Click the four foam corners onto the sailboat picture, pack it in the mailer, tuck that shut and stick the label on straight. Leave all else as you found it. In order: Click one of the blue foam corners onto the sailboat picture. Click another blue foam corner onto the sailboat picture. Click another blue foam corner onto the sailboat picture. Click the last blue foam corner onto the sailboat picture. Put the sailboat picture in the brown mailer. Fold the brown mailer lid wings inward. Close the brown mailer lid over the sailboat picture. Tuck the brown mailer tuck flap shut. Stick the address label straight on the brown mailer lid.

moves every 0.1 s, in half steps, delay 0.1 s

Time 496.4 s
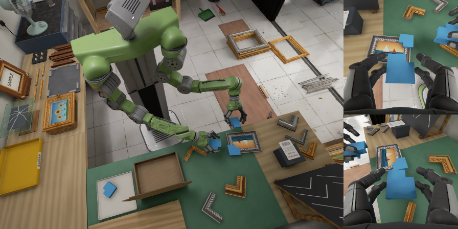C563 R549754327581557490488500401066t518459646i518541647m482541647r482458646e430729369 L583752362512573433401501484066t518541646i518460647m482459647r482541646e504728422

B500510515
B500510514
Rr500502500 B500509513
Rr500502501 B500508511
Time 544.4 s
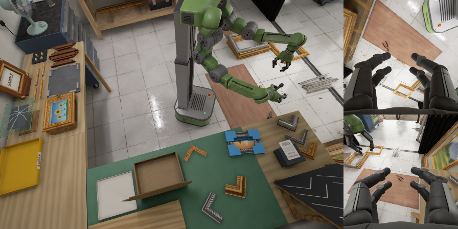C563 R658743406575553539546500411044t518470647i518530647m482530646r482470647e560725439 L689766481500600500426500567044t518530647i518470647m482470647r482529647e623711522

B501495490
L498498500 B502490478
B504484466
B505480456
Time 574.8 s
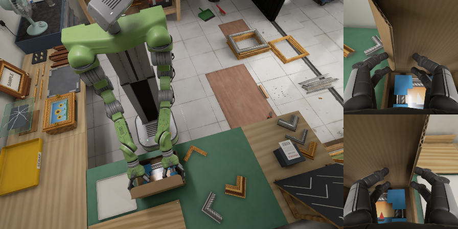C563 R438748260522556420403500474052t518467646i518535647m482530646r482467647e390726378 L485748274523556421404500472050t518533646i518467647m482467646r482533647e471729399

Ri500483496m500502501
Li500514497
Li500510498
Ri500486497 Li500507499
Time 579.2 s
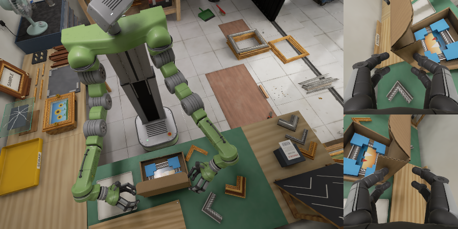C563 R434732252579561489528450418050t518466647i518533647m482533647r482467647e380699336 L507732268433561457490550586051t519534647i518467647m482467646r482533647e511691363

Lt500499500
R503500504498502500500t500503500i500497500m500496500r500503500 L497500505t500497500i500503500m500503501r500496500
R511502514496502499500t500509500i500491500m500491500r500509500 L490500510496498499500t500491500i500509500m500508501r500491500
R517504529491504496500t500512500i500488500m500488500r500512500 L479500520490498500500t500488500i500512500m500512500r500488500
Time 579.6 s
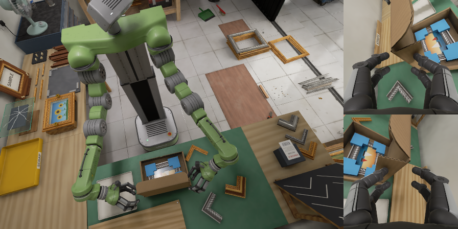C563 R434732252578561489528449418050t519467646i518532647m482532647r482467647e380699336 L507732268433561456490550586050t518534647i518467647m482467646r482532647e510691363

R515504540490504492500t500512500i500488500m500488500r500512500 L473502533487498504500t500488500i500512500m500513500r500488500
R511506551491504485500t500512500i500488500m500487500r500512500 L471506544485496509500t500494500i500512500m500513500r500487500
R507516564490506479500t500503499i500494498m500495498r500505498e498536533 L468516557484496513500t500496498i500506498m500505498r500495498e473588564
R504526577489506475500t501509495i500485493m500488494r500512494 L464526570481496518500t501497498i500507497m500504497r500496497e469596577
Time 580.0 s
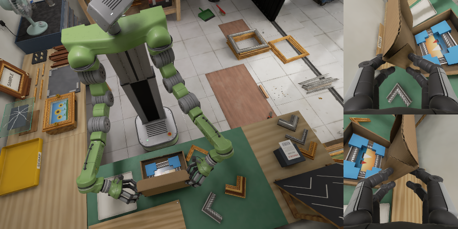C563 R437733259581556484524443421028t518478647i518522647m482519647r482481647e380708346 L503733274433555450487557581027t518522647i518478647m482481647r482519647e506703372

R499536584489508474500t501509496i500485493m500488494r500512494e489594597 L465536575479496520500t501496498i500506496e482556546
R495546584489504475500t501506498i500491497m500494497r500506497e494570556 L467546577479498520500t501492499i500513496m500508498r500493498e466578579
R493554576484500479500t500507499i500487497m500494499r500506499e491572583 L472554572476500512500t500492499i500512497m500508498r500491498e480558546
R492562568477498484500t500507498i500487496m500495499 L479560563470504503500t500493499i500512497m500508498
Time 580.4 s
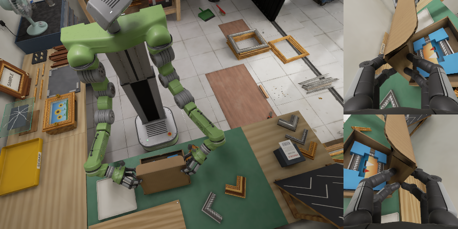C563 R436740274589540478511434426016t518484644i518516644m482508642r482491642e378722365 L497739288429539442477566572020t518518645i518482645m482486644r482514644e499720389

R492566558464494490500t500509497m500492497r500507498 L483564554462506493500t500493498i500511497m500508497r500493498
R494570546453492496500t500510496i500491497m500490496r500508497 L488566545454506484500t500493498m500509497r500493498
R497572537450496495500t500510496m500488495r500509496 L490568536452504482500t500493497i500508498m500510496r500492497
R497564529456500492500t500510496i500492497m500487495r500510495 L493562528455502488500t500493497i500507498m500510496r500490496
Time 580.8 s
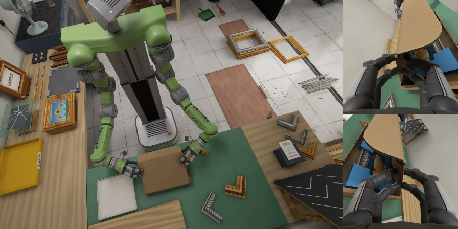C563 R434752286593526473508416446008t518486645i518510643m482508642r482494642e376734380 L493752300428526436483583553006t518513645i518490643m482491643r482509643e493731402

R497540519475500494500t500510496i500491497m500486494r500511494 L495538517473500495500i500507498m500510496r500489495
R499514508491500497500t500510496i500491497m500485494r500512494 L495512507489500498500t500493497i500507497m500512495r500488494
Rt500510496i500491497m500484493r500514493 Lt500492497i500508497m500513494r500487494
Ri500490496m500483492r500515492 Lt500491496i500509496m500514493r500486493
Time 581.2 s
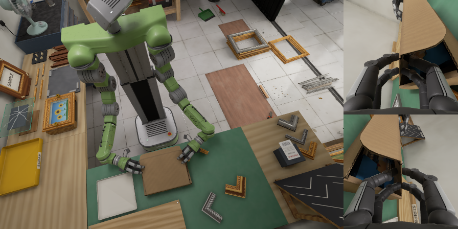C563 R434760290594516469505406465004t518488644i518508643m482507641r482494642e376739386 L492760303429516432489593534004t518512644i518492643m482492643r482508643e491736406

Rt500510495m500483491r500516491 L498500500t500490496i500510496m500515493r500484492
Lt500490495i500511495m500517492r500483491
Rt500509496 Lt500489495i500513495m500518491r500482491
Rt500508496
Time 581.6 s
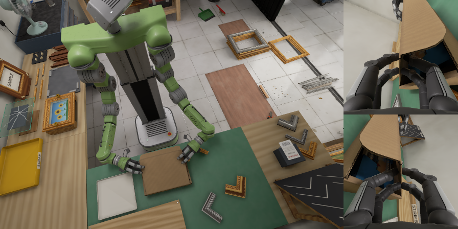C563 R434760290594516469504406465002t518490644i518507643m482506641r482495642e376739386 L492760303428516432489593534003t518511644i518492643m482492643r482507643e491736406

Rr500516490 Li500512495r500482490
Ri500491496 Lt500490495
R492502501m500483491 L487498498i500511495m500517491r500483491
R479502498r500517490 L475498496
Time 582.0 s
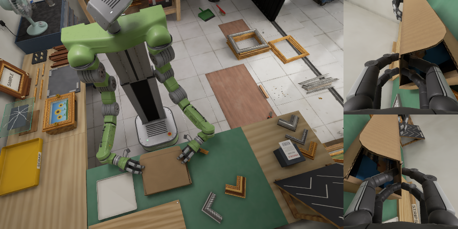C563 R434760290594516469504406465001t518490644i518507643m482506641r482495641e376739386 L492760303428516432489593534003t518511644i518492643m482492643r482507643e491736406

R469502495t500507497i500492497 L464498494
R465502496 L460498493
R473502499m500482490 L469498495
R488500500 L483498497
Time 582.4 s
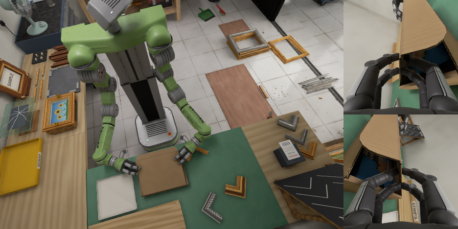C563 R427760288594516469504406465002t518490644i518508644m482506641r482495641e375739385 L486760302428516432489593534003t518511644i518492643m482492643r482507643e488737407

Rt500506497m500483491
Ri500493497 Li500510496m500518491r500482490
Ri500494498m500484492r500516490 Lm500517491r500483490
R502496502506500501500t500503499i500497499m500492497r500508496 L502492500504500501500t500495498i500505498m500508496r500491496
R504484497513500502500t500499500i500499500m500499500r500500501 L509482496513500504500t500501500i500501500m500501500r500500501
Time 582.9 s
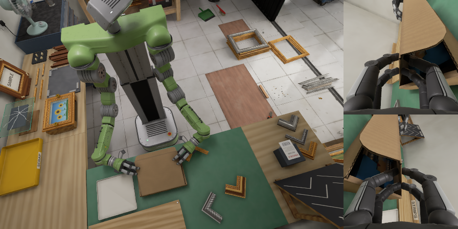C563 R426760288594516469504406465002t518490644i518508644m482506641r482495641e374739384 L485760302428516432489593534003t518511644i518492643m482492643r482507643e487737407

R501478494517500503500i500501500m500501500r500499500 L515476495517500503500i500499500m500499500r500501500
R497480492517500505500t500499499i500501499m500502499r500498500 L518478497515500503500t500501500i500498500m500499500r500501500
R490482492515500503500t500500499i500501499m500502500r500497500 L520480498513500504500t500501499i500498499m500499499r500501499
R484484493512500500500t500499499i500501498m500502499r500496500 L522484500511498504500t500502499i500499499m500499499r500503500
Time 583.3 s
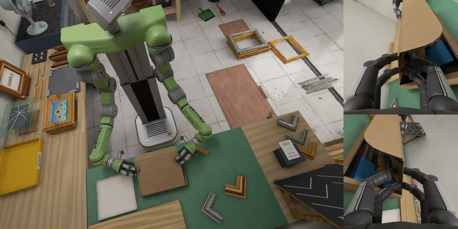C563 R426757287593521470506411455010t518486645i518512645m482508642r482494641e374737382 L487756301428521434487589543010t518515645i518489645m482489644r482509643e489735405

R480486491509502496500t500491501i500510500m500512503r500487503 L523486502507498507500t500509500i500489501m500489501r500512502
R476488490509504494500t500482501i500518500m500520504r500479504 L527488503508496509500t500517501i500480501m500480502r500519503
R468488490511506494500t500478501i500522501m500519504r500479504 L535488504508494511500t500524501i500472501m500475503r500523503
R461484487515508493500t500489501i500515501m500513503 L541486503508494513500t500522501i500477501m500478502r500523502
